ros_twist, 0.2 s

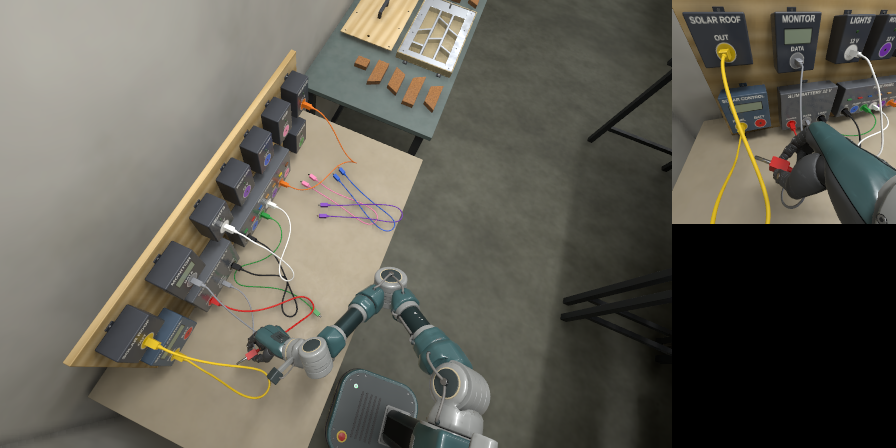R 535 -90 207, 36 48 -80, 80 -59 0, 2, tips 15 36 123, 15 61 125, 7 45 62, -11 42 56, -22 42 51. Base. Camera 391 -96 1211, 5 -40 -91, -94 -32 9

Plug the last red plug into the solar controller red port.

twist: {linear: {x: 0.143, y: -0.009, z: 0.020}, angular: {x: 0.05, y: -0.07, z: -1.03}}
gripper: {position: 0.000}
thumb: {thumb_x: 0.000, thumb_y: 0.000, thumb_z: 0.000}
index: {index_x: 0.000, index_y: 0.000, index_z: 0.000}
middle: {middle_x: 0.000, middle_y: 0.000, middle_z: 0.000}
ring: {ring_x: 0.000, ring_y: 0.000, ring_z: 0.000}
little: {little_x: 0.000, little_y: 0.000, little_z: 0.000}
cmd_vel: {linear: {x: 0.000, y: 0.000}, angular: {z: 0.00}}
